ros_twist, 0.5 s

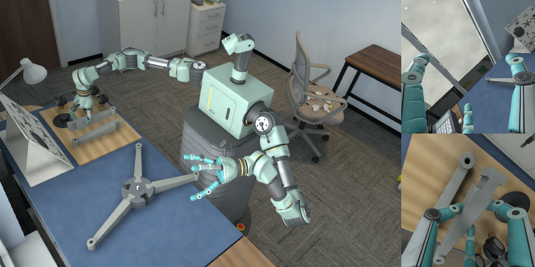R 517 -494 98, 9 1 -100, 5 -100 0, 50, tips 0 -19 148, 32 25 147, -31 24 147. L 477 248 367, 88 -47 -8, -47 -88 -4, 142, tips 0 82 147, 71 -41 147, -71 -41 147. Base. Camera 992 732 1172, -55 -51 -66, -75 65 12

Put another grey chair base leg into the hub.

right_twist: {linear: {x: 0.038, y: 0.187, z: 0.011}, angular: {x: -0.03, y: 0.03, z: 1.07}}
right_gripper: {position: 0.035}
right_thumb: {thumb_x: 0.000, thumb_y: 0.000, thumb_z: 0.000}
right_index: {index_x: 0.000, index_y: 0.000, index_z: 0.000}
right_middle: {middle_x: 0.000, middle_y: 0.000, middle_z: 0.000}
left_twist: {linear: {x: 0.001, y: 0.001, z: -0.001}, angular: {x: 0.00, y: 0.00, z: 0.00}}
left_gripper: {position: 0.142}
left_thumb: {thumb_x: 0.000, thumb_y: 0.000, thumb_z: 0.000}
left_index: {index_x: 0.000, index_y: 0.000, index_z: 0.000}
left_middle: {middle_x: 0.000, middle_y: 0.000, middle_z: 0.000}
cmd_vel: {linear: {x: 0.000, y: 0.000}, angular: {z: 0.000}}
